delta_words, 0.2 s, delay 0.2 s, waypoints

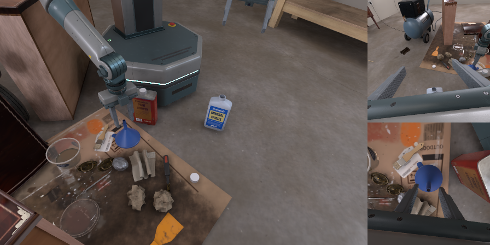R -200 618 548, 0 100 0, 76 0 65, 55. L 235 261 716, -25 50 -83, -96 0 29, 128. Camera 748, 6 74 67, 100 -8 0

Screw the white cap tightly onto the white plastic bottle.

R right 59 up 81 near 36 ccw 27 L left 1 tipaway 0 open 1
